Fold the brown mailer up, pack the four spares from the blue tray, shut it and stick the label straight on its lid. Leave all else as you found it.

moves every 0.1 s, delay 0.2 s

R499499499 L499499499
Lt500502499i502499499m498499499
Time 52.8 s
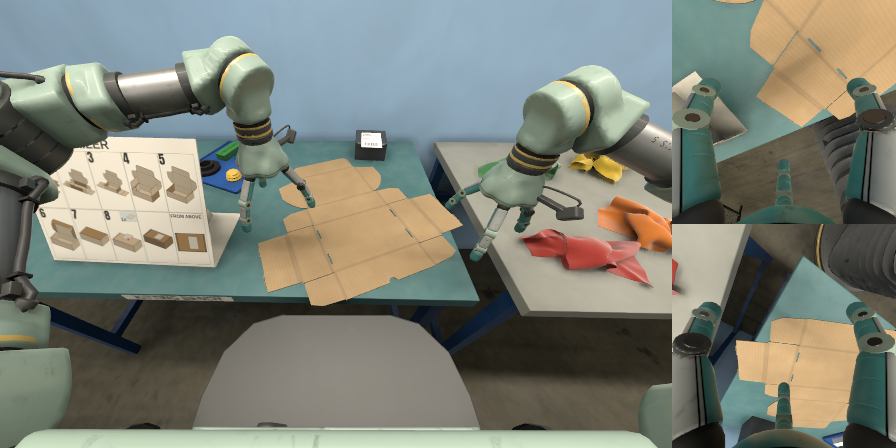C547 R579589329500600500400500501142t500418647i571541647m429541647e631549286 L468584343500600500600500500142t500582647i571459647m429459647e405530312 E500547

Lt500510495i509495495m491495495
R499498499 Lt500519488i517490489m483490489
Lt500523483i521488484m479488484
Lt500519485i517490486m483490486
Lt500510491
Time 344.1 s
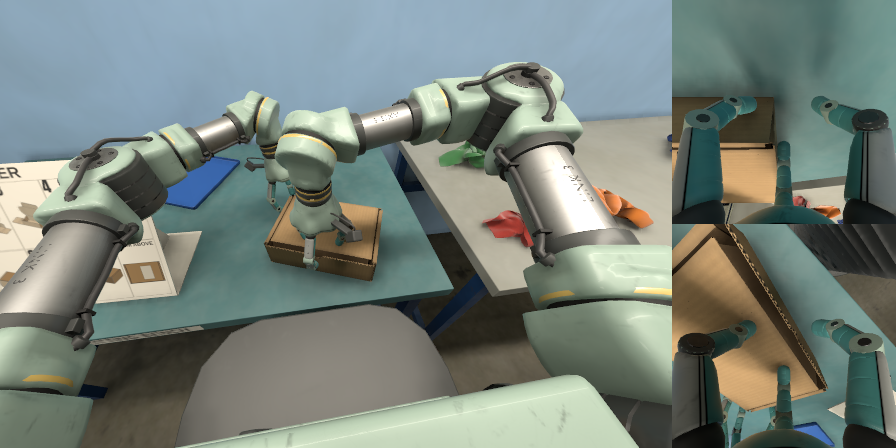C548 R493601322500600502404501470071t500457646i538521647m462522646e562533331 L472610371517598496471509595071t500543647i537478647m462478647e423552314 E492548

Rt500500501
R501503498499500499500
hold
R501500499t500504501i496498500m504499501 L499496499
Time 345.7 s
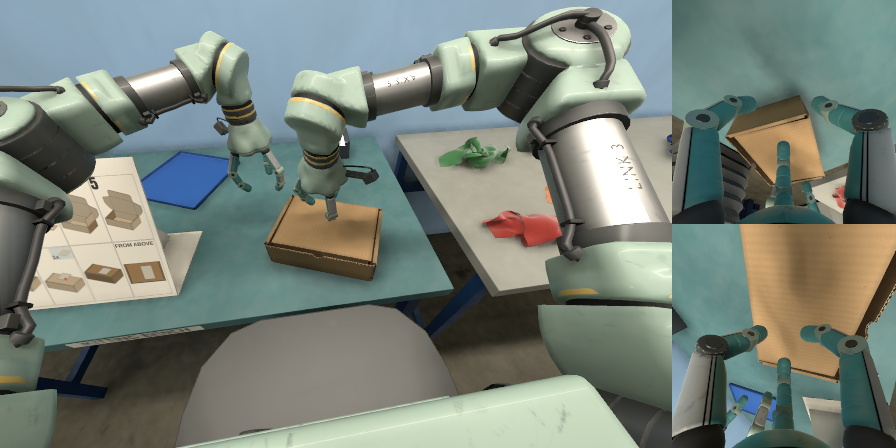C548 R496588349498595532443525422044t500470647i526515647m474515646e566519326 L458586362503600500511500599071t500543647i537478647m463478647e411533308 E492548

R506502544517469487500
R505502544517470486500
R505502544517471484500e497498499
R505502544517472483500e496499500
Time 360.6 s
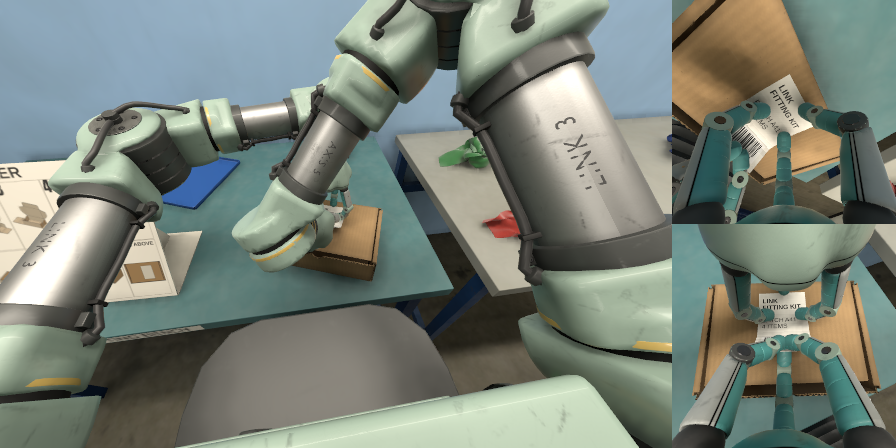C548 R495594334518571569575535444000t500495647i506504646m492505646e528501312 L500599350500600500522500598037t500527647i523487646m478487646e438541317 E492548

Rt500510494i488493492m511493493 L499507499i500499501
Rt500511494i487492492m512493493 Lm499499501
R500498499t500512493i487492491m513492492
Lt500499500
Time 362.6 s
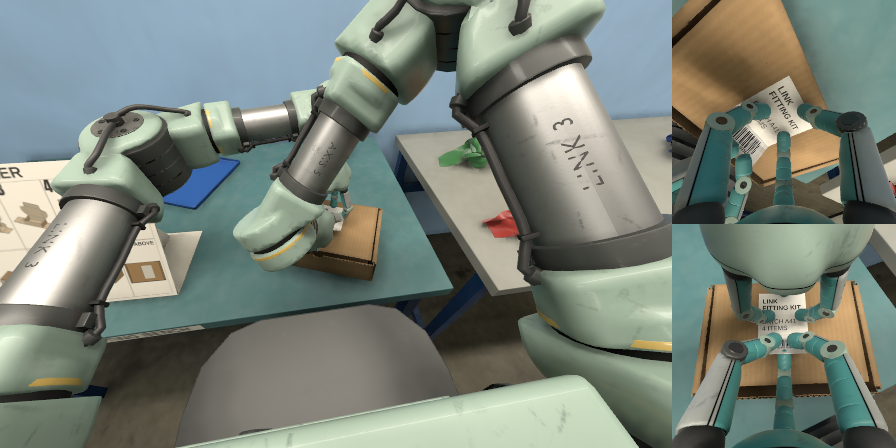C548 R495594334518571569575535444020t500484647i513509646m482511647e528501313 L500600350500600501522499598036t500526646i522487647m478487647e438541317 E492548

hold
Rm499499499 Lt500503501
Rm501498499
R499498496 Li504498501m495499501
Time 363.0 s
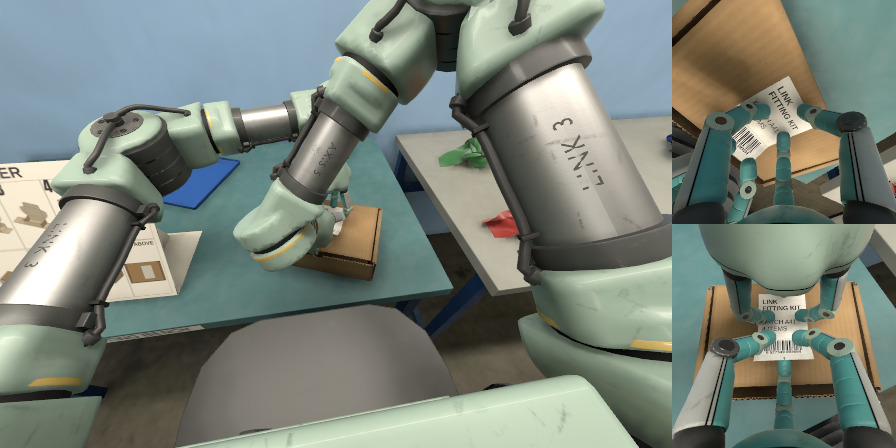C548 R495594334518570569575536444028t500481647i516510647m477514646e528501313 L500600350500600501522499598036t500525646i522487647m478486647e437541317 E492548

R499498492m502498500
R498497488m503497500
R498496485 Lt500504502i504498502m495500502
R504489475497500501500m504497499
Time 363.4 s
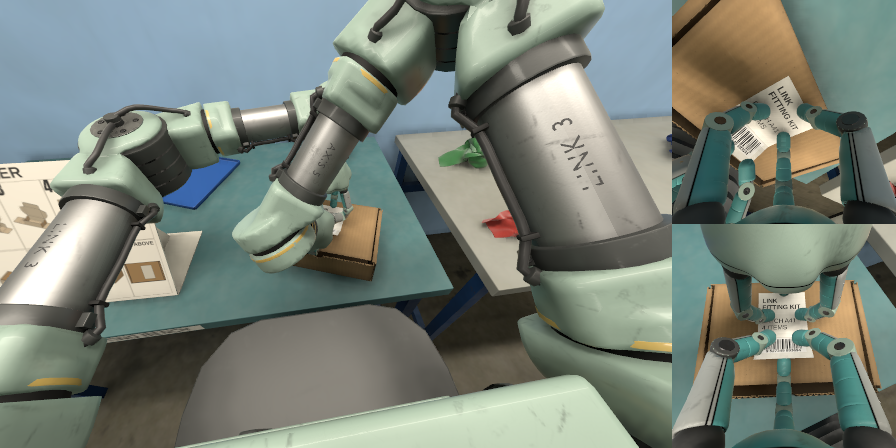C548 R495594333518570569575536444027t500481647i516510647m477513647e527501312 L500600350500600501522499598036t500525646i522486646m477486646e437541317 E492548

R514479465494500502500m503499500
R529475464488500503500m503499500 Lt500504501
R543474467483500504500m503499500 Lt500504501
R553476472478500505500
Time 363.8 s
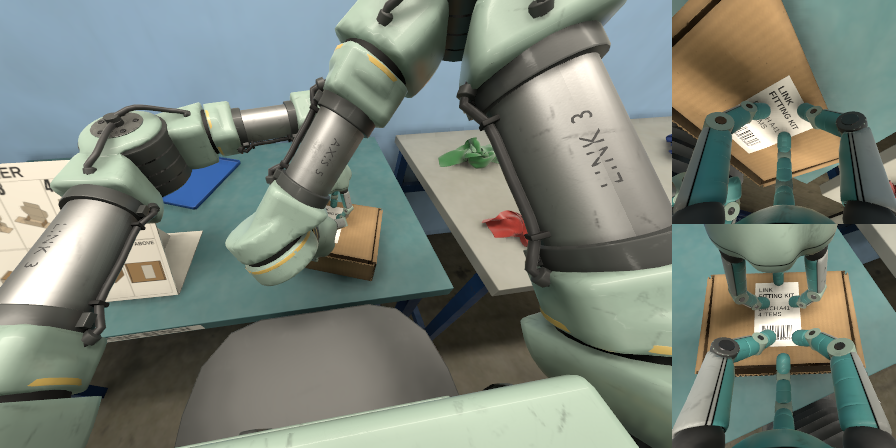C548 R498590325517574565574534442024t500481647i517510647m481510647e532497311 L500600350500600501522499598037t500526647i523487647m477487647e438541317 E492548

R558477476476500506500 Lm496499501
R560479477475500507500
R560479478475500507500
R560480478475500507500 Lm496499501
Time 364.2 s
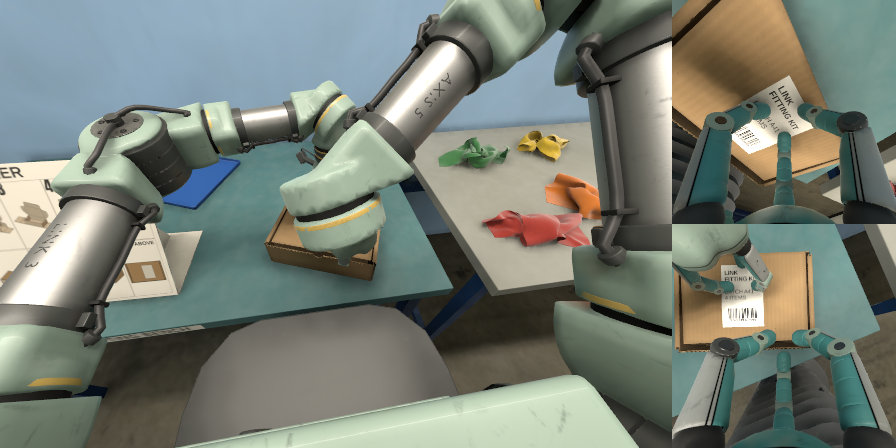C548 R514583316512588546573524435023t500481647i517510647m483509646e562494313 L499600350500600501522499598037t500526646i523487647m477487647e437541317 E492548

R558480478475500507500
R544485482481500505500e579518474 Li504498501
R526491488488500503500
Lt500505502
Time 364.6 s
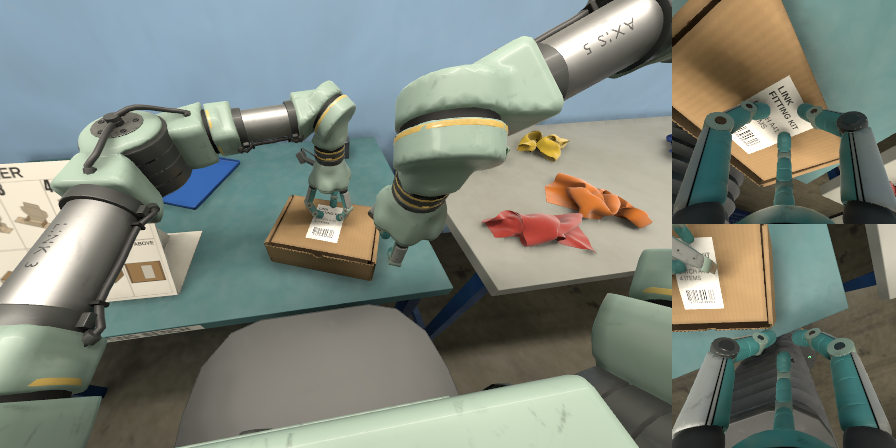C548 R532577309505597522571512431022t500481647i517510647m484509646e595500305 L499600350500600501522499598037t500526646i523487647m477487646e437541317 E492548

R502498498
hold
Li504498502
Lt500508502i506497502m494497502
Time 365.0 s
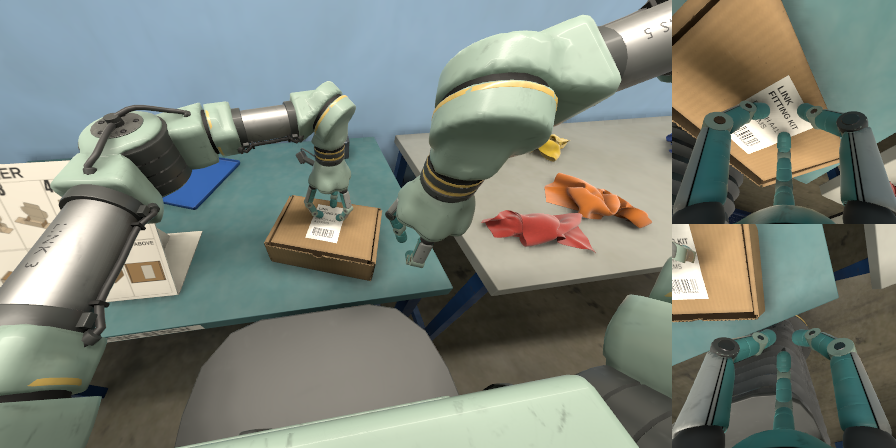C548 R535577307504598517571509430022t500481647i517510647m484509646e600501303 L499600350500600501522499598037t500526646i523486646m477487646e437541317 E492548

L500500498501500500500t500511502i508496502m492496502
L500494497504500499500t500512501i509495501m491495501
L498491491505500499500i509495501m491495501
L496491483t500502500
L495495482t500495499i498501499m501501499
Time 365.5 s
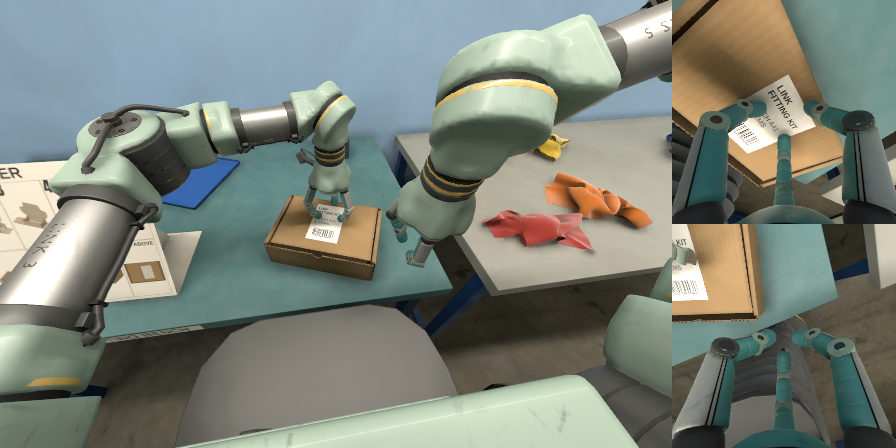C548 R535577307504598517571509430022t500481647i517510647m484509646e600501302 L499599349500600504522496598055t500537648i530483648m470483647e436541316 E492548

L496502485t500494499i496502499m504502499
L498508491i495503499m505502499
L499510495
L499508498t500499500i498501500m502501500
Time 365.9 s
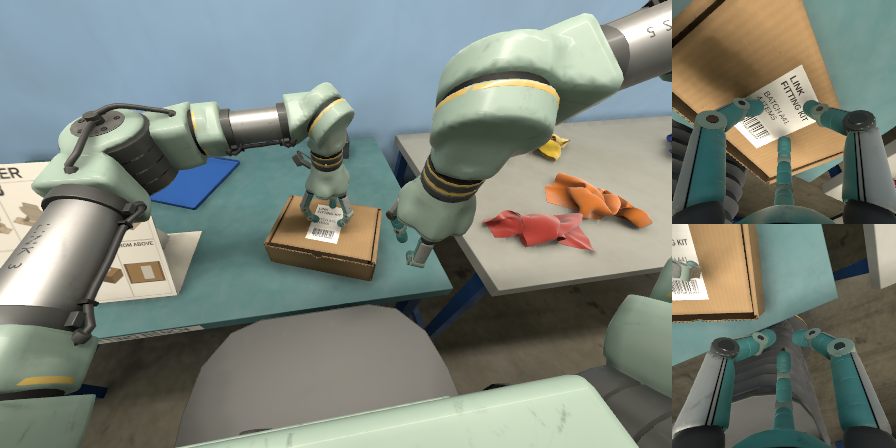C548 R535576307504598517571509430022t500481647i517510647m484509646e600501303 L499599345501600506522494597050t500532647i529484647m471484647e433541316 E492548

L498505498
L497499493
L496492488
L496493486m502499501
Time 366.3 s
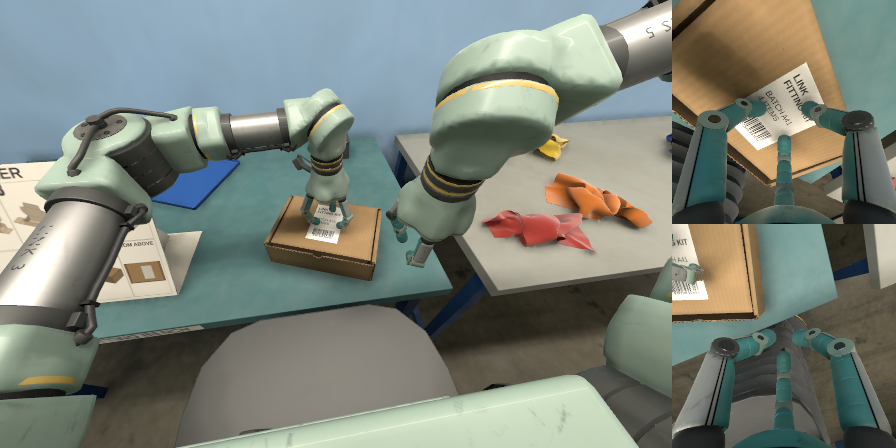C548 R535577307504598517571509430022t500481647i517510647m484509646e600501303 L498600345501600505522494597046t500531647i528486646m472485646e432542317 E492548

L496497488
L498505491m501500500
L499510495m500500499
L499509497m499500500
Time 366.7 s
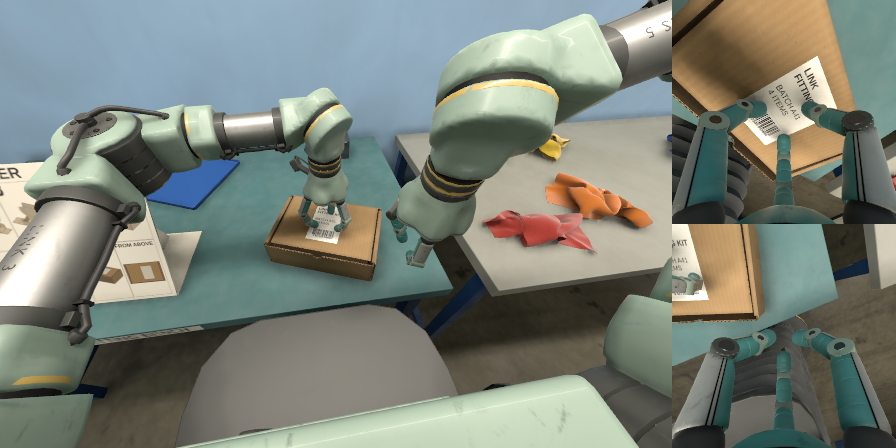C548 R535577307504598517571509430022t500481647i517510647m484509646e600501303 L498599341501600505522494597046t500531647i527485647m474484647e430541316 E492548

hold
L498499496
L497491493
L497492491i500498501
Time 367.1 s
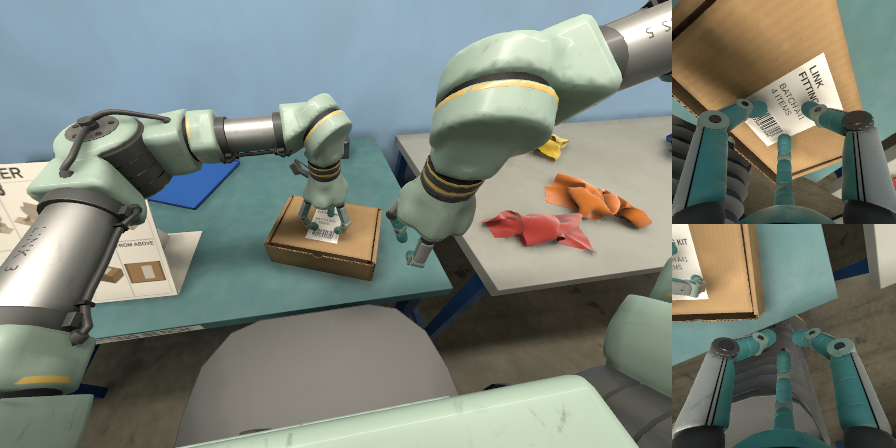C548 R535577307504598517571509430022t500481647i517510647m484509646e600501303 L497600341501600505522495597045t500531647i527486646m474486646e430542316 E492548

L498497491m499498501
L498505493m500499500
L499510496
L499510498
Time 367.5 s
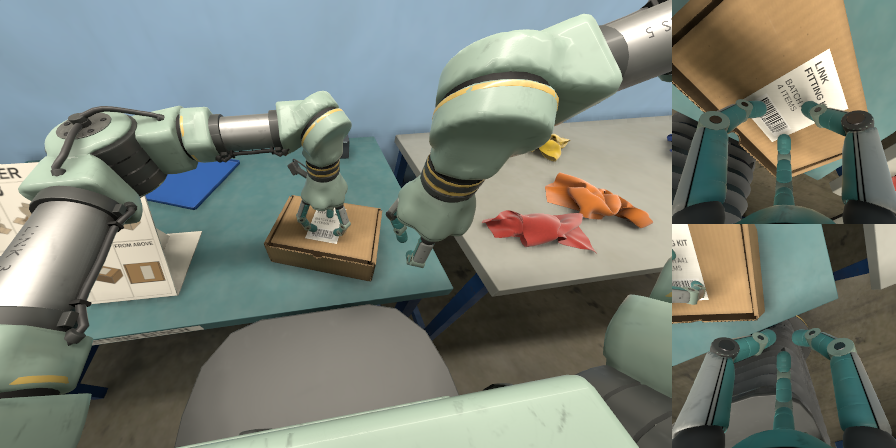C548 R535577307504598517571509430022t500481647i517510647m484509646e600501303 L497599338501600505522495597046t500531647i527484647m473484647e429541315 E492548

L499507499
L498500496
L497491492i499500500
L497492490
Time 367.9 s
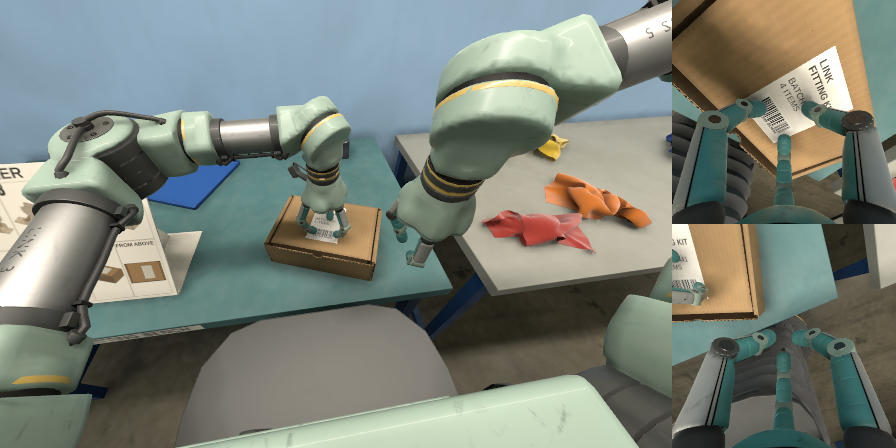C548 R535577307504598517571509430022t500481647i517510647m484509646e600501303 L497600338501600505522495597046t500531647i527485646m473485646e429542316 E492548

L497496491
L498505493
L499511496
L499511498
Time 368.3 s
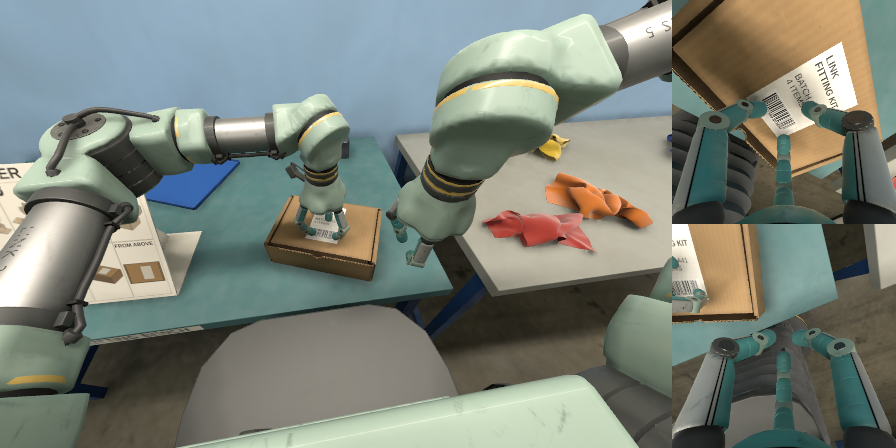C548 R535577307504598517571509430022t500481647i517510647m484509646e600501303 L496599335501600505522495597046t500531647i526485646m473484647e428541315 E492548

hold
Li500499501m499500501
hold
hold
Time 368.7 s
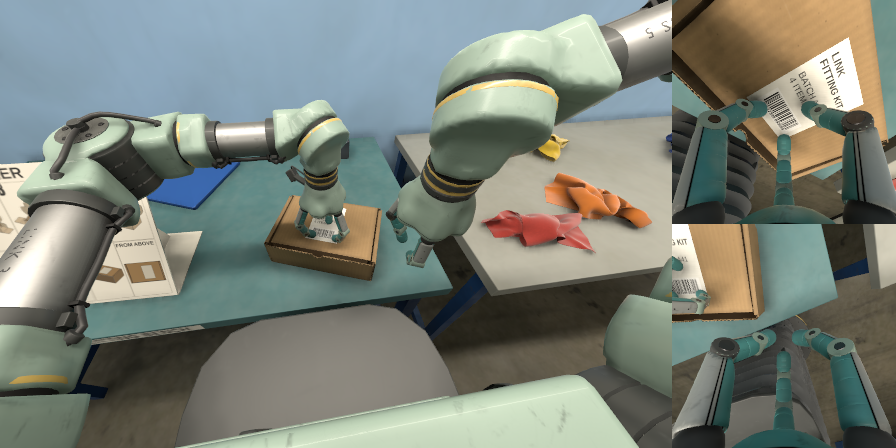C548 R535577307504598517571509430022t500481647i517510647m484509646e600501303 L496601335501600505522495597045t500531647i527485646m474485646e427542316 E492548

Rt500494499i506503500m494504500 L494485500500499500500t500507500i507494501m492495501
Rt500485499i513507500m487508500 L487464501500498500500t500516500i517489501m482490501
Rt500478500i519511500m481511501 L471451504500494500500t500520500i524485500m476486500
Rt500474500i523513500m477513500 L455450505499491500500i515492500m486492500e465472484
Rt500480500i518511500m482511500 L440460506498487500500i506497500m495497500
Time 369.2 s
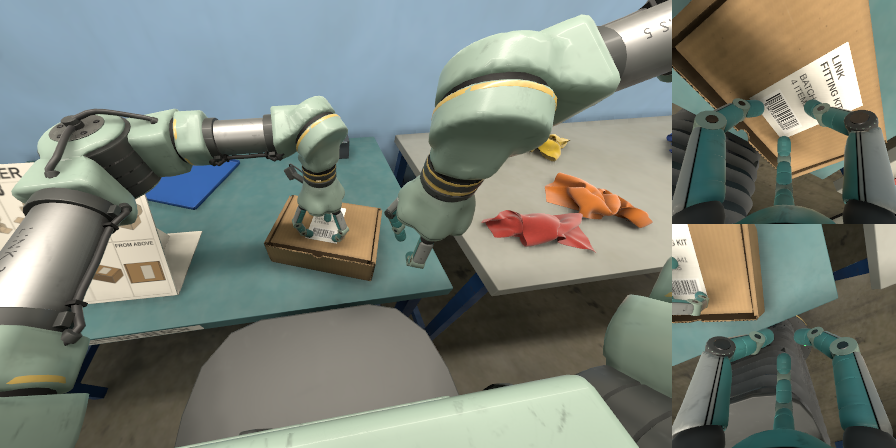C548 R535577307504598517571509430040t500471646i524514647m476514646e600501302 L494596335501600504520495598068t500541647i536479647m463479647e425537314 E492548

L431469508498486500500i499501500m501500500
L428475510498485500500
Rt500499500 L427478510498484500500
Ri501500500m499500500 L427478510498484500500
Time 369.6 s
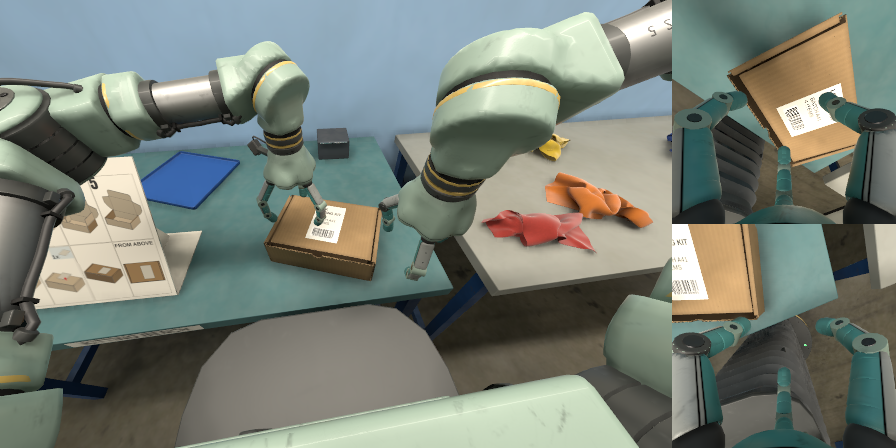C548 R535576307504598517571509430086t500448647i544526647m456526647e600501303 L477583338501600503508497600090t500552647i546473647m454473647e410531307 E492548

L430480508498485500500
L448484505498489501500
hold
hold
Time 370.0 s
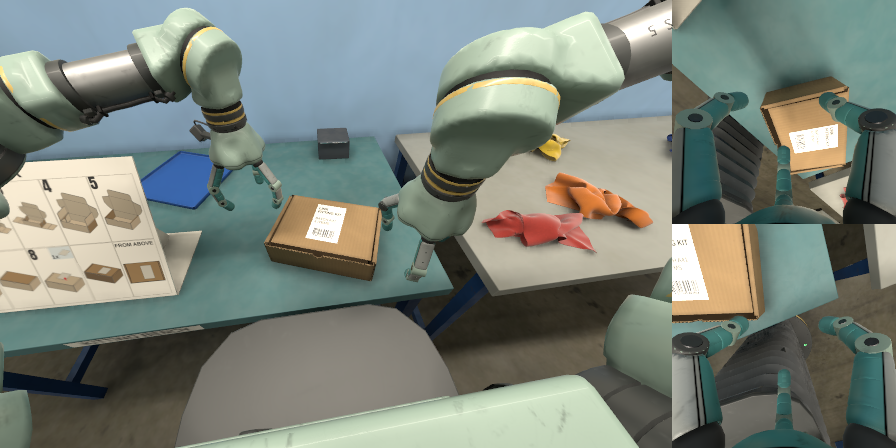C548 R535576307504598517571509430088t500448647i545526647m455526647e600501302 L454577341501600501491499600089t500552647i545474647m454473647e397527298 E492548

R501499499 L497498500
hold
hold
hold
